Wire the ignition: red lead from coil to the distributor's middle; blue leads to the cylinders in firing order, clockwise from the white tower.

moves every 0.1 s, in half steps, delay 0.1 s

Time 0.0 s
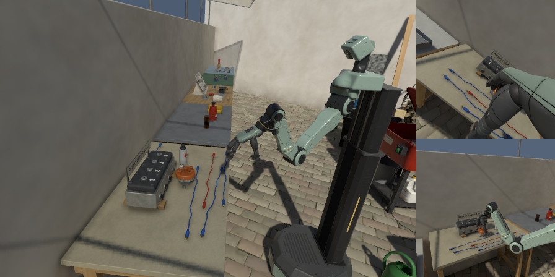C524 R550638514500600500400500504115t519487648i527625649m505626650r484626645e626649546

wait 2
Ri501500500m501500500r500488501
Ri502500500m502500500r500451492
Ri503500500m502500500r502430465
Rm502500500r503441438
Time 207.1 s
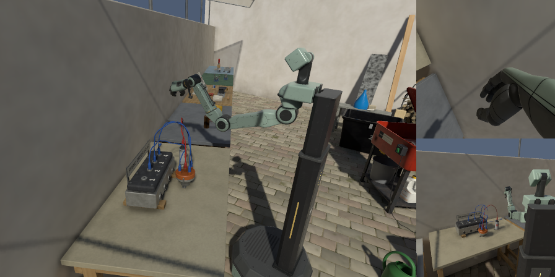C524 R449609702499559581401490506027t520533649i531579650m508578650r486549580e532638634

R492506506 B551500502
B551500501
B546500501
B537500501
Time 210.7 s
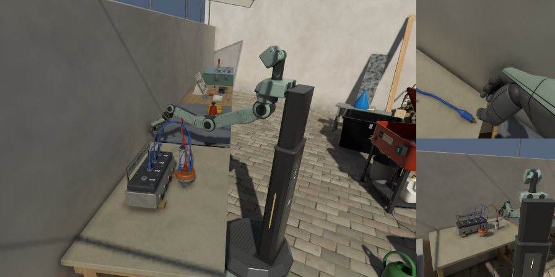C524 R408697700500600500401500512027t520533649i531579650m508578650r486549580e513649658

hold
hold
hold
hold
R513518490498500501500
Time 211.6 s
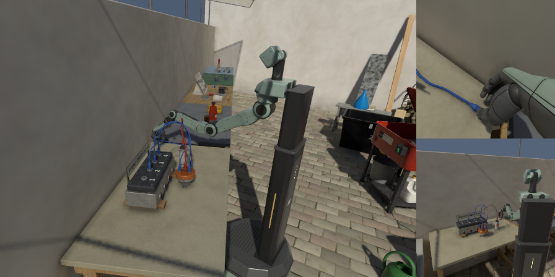C524 R412707696500600500401500512027t520533649i531579650m508578650r486549580e517658655

R504526498
R502514499
hold
Rt499501500i500497500m500498500
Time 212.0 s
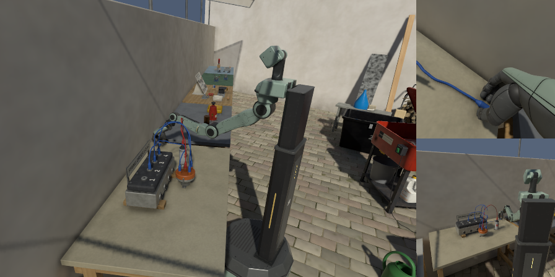C524 R413711695500600500401500512026t520533649i531579650m508578650r486549580e518660654

Rt500504500i500494500m500494500
Ri500493500
Rt500505500i500493500m500494500
R501506502t500505500i500493500m500494500
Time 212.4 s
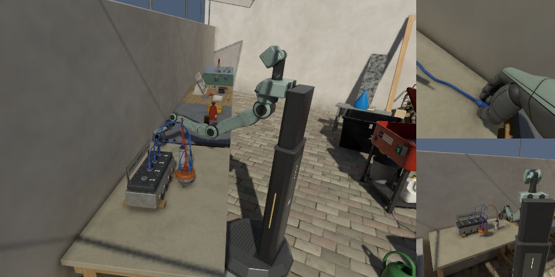C524 R413711695499600500401500512019t520536649i531573651m508573650r486549580e518660654

Rt500505500i500492499m500494500
Rt499500500i500492499m500499499
Rt500503499i499497499m500498499
Rt500508498i499496498m500496498r500500498
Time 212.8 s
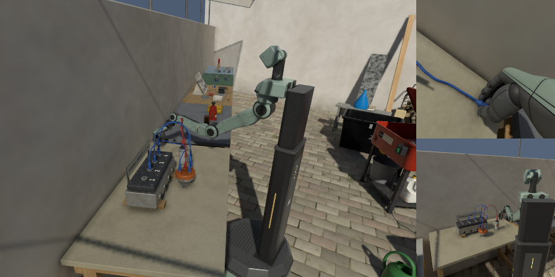C524 R413711695499600500401499512013t520537649i532568651m508570650r486549580e518660654

Rt501514496i498494497m500493497r500500496
Rt501515496i498493498
Rr500500496
Rr500500497
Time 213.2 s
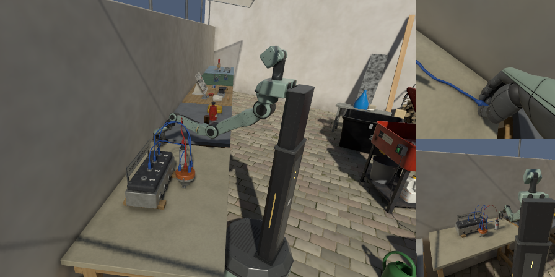C524 R413711695500600500401500512011t520538649i531568650m509568650r486549576e518660654

Rr500500497
Rt502514496r500501497
R501502502t502517495i499492497m499493497r500501497
R501478502t502520493i499491496m499491496r500501497
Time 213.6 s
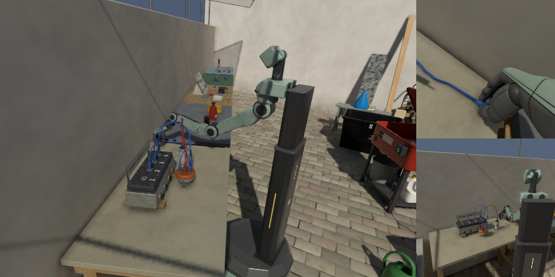C524 R413711695500600500401500512011t519538649i531568651m509568650r486549572e518660654

R501450502498500501500t502521493i498490496r500501497
R503420501498500505500r500501497
R506402504496502511500t502520494r500501498
R507394506493504514500
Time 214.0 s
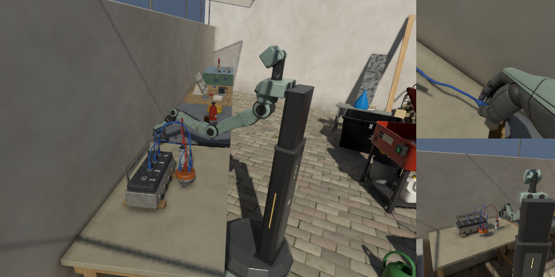C524 R413698695497600499401497512010t520539648i531568650m508568650r486551568e519660655

R506394508492504515500
R507394510492504517500
R510394511493504519500
R511394510491504519500
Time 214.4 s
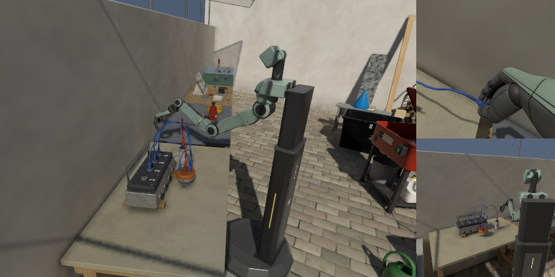C524 R414675697484598494402485516010t520539649i531568650m508568650r486551568e520659658

R511394510491504519500
R511394510491504519500
R511396508490506520500
R513396509491506522500
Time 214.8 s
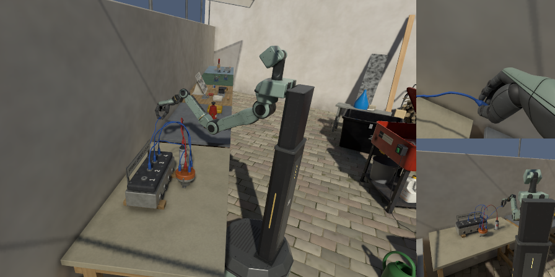C524 R416651699469594489406471520010t520539649i531568650m508568650r486551568e521657663

R514396507491504524500
R515396508491504522500
R517396508491506522500
R518398505491506524500
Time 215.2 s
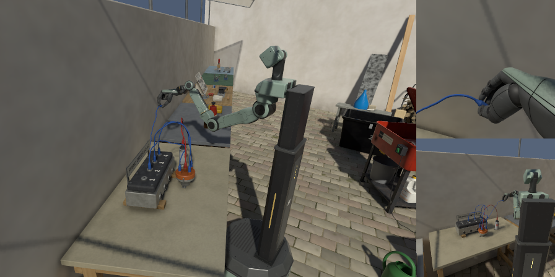C524 R419628701453587484413458526010t520539649i531568650m508568650r486551568e521653668

R519398502491504524500
R519396502491504522500
R521398501491506522500
R522398501491506522500
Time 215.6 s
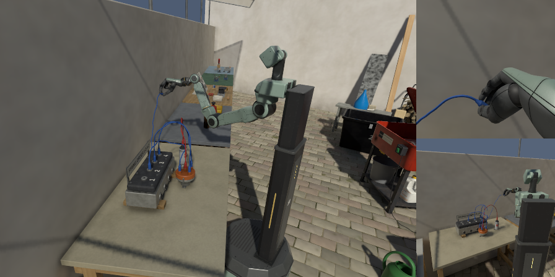C524 R423602701436574481425444534010t520539649i531568650m508568650r486551568e522647673

R526400499491504519500
R535402495493504519500
R545406492493504519500
R555412490492504517500
